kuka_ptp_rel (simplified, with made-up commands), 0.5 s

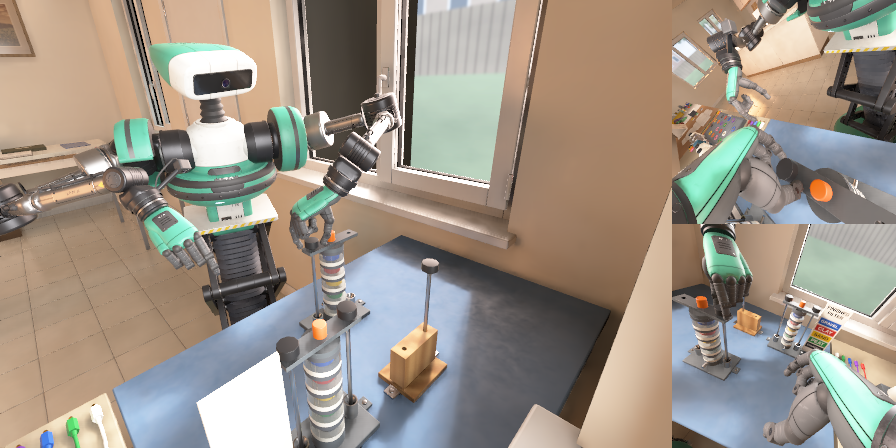R joints 69 65 -58 134 70 -63 54, 416 -87 233, -10 31 -94, 94 34 1, 49, tips 15 3 124, 15 90 125, 6 44 75, -10 40 66, -22 39 59. L joints -59 130 66 96 141 -70 -74, 458 134 247, -1 0 -100, 30 95 -1, 22, tips 22 -22 124, 15 -74 125, 7 -45 64, -10 -42 57, -22 -42 52. Torso joints 244. Base. Camera 1095 -56 583, -85 33 -41, 38 92 -5

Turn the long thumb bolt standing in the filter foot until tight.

R: PTP_REL {A1 -0.04, A2 0.00, A3 -0.01, A4 -0.17, A5 0.08, A6 0.09, A7 -0.17}
L: PTP_REL {A1 7.69, A2 -6.27, A3 -6.70, A4 11.02, A5 -8.48, A6 15.64, A7 26.05}
L: GRIP(26.2)
L: SET_thumb({thumb_x -2.9, thumb_y -0.7, thumb_z 0.3})
L: SET_index({index_x -0.3, index_y 2.4, index_z 0.0})
L: SET_middle({middle_x 0.0, middle_y 0.2, middle_z 7.0})
L: SET_ring({ring_x 0.1, ring_y 0.8, ring_z 4.5})
L: SET_little({little_x -0.4, little_y 0.7, little_z 4.9})
